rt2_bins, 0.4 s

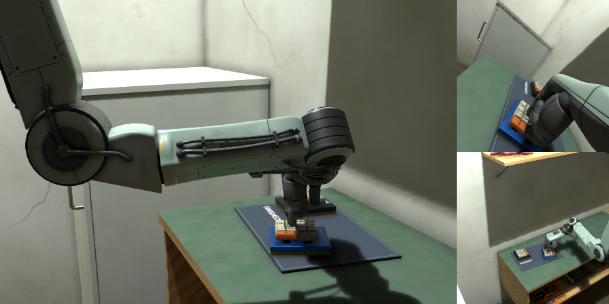R 549 35 58, 12 25 -96, 42 86 27, 0, tips 27 53 97, 23 58 149, 8 52 90, -13 49 80. Camera 62 -713 394, 42 88 -23, 90 -44 -2

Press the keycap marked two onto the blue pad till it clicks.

0 127 128 116 128 128 128 255 128 128 128 128 128 128 128 128 128 128 128 128
